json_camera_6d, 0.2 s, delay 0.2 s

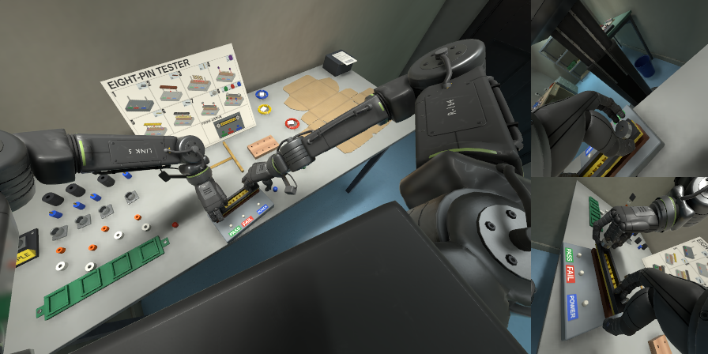R -23 35 619, -2 51 86, -99 -10 4, 43, tips 13 12 104, 20 67 105, 5 67 105, -8 34 55, -18 33 50. L -153 101 577, 0 51 86, -53 -73 43, 36, tips 13 -15 105, 20 -63 105, 5 -64 105, -8 -34 55, -18 -33 50. Base. Camera 1435, 0 -51 -86
{"right": {"position": [-0.023, 0.035, 0.619], "rotation": [-0.105, 0.857, -0.505, -0.994, -0.101, 0.035], "gripper": 0.043, "thumb": [0.013, 0.012, 0.104], "index": [0.020, 0.067, 0.105], "middle": [0.005, 0.067, 0.105], "ring": [-0.008, 0.034, 0.055], "little": [-0.018, 0.033, 0.050]}, "left": {"position": [-0.153, 0.101, 0.577], "rotation": [-0.849, 0.455, -0.271, -0.529, -0.729, 0.434], "gripper": 0.036, "thumb": [0.013, -0.015, 0.105], "index": [0.020, -0.063, 0.105], "middle": [0.005, -0.064, 0.105], "ring": [-0.008, -0.034, 0.055], "little": [-0.018, -0.033, 0.050]}, "base": [0.000, 0.000, 0.000]}

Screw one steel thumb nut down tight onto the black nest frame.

{"right": {"position": [0.003, -0.005, 0.608], "rotation": [-0.046, 0.858, -0.511, -0.999, -0.040, 0.023], "gripper": 0.041, "thumb": [0.013, 0.012, 0.104], "index": [0.020, 0.067, 0.105], "middle": [0.005, 0.065, 0.106], "ring": [-0.008, 0.034, 0.055], "little": [-0.018, 0.033, 0.050]}, "left": {"position": [-0.153, 0.084, 0.567], "rotation": [-0.824, 0.486, -0.290, -0.566, -0.708, 0.423], "gripper": 0.042, "thumb": [0.013, -0.012, 0.105], "index": [0.020, -0.066, 0.105], "middle": [0.005, -0.067, 0.106], "ring": [-0.008, -0.034, 0.054], "little": [-0.018, -0.033, 0.050]}, "base": [0.000, 0.000, 0.000]}
